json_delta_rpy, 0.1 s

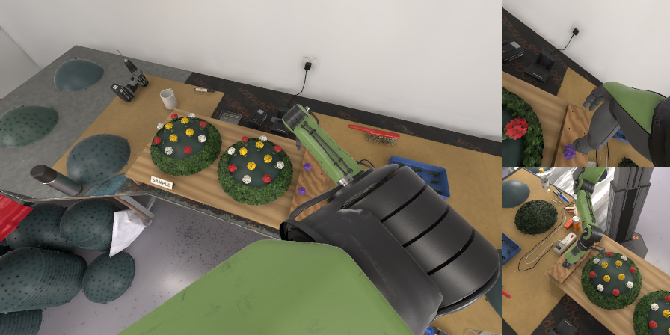R 421 -499 273, -18 -5 -98, 37 -93 -2, 68, tips 15 5 124, 24 88 125, 7 88 125, -10 40 66. Head -33 60. Camera 106 -37 939, 42 -27 -87, -54 -84 0

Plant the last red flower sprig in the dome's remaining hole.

{"arm": {"position": {"x": -12.4, "y": -14.6, "z": 3.6}, "rotation": {"roll": -2.4, "pitch": 0.5, "yaw": 0.4}, "grip": 0.71}}
